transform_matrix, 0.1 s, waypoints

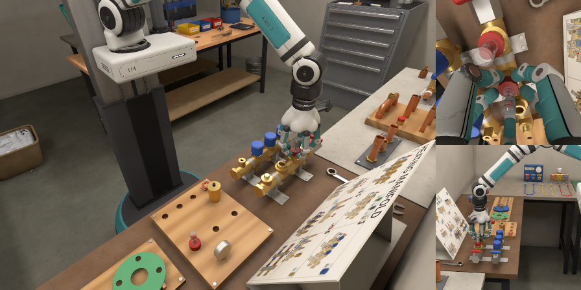R 659 215 94, 0 0 -100, 38 -92 0, 32, tips 0 -24 145, 22 -10 145, 17 18 146, -11 21 145, -23 -5 145. Base. Camera 997 -326 585, -64 47 -61, 62 78 -5
matrix: 0.924 0.383 0.003 0.659 0.383 -0.924 -0.001 0.215 0.003 0.002 -1.000 0.094; gripper: 0.032; thumb: 0.000 -0.024 0.145; index: 0.022 -0.010 0.145; middle: 0.017 0.018 0.146; ring: -0.011 0.021 0.145; little: -0.023 -0.005 0.145
base: 0.000 0.000 0.000

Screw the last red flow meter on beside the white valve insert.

matrix: 0.924 0.383 0.003 0.659 0.383 -0.924 -0.001 0.215 0.002 0.002 -1.000 0.095; gripper: 0.035; thumb: 0.000 -0.025 0.146; index: 0.024 -0.009 0.146; middle: 0.016 0.021 0.147; ring: -0.015 0.021 0.146; little: -0.025 -0.007 0.146
base: -0.001 0.000 0.000
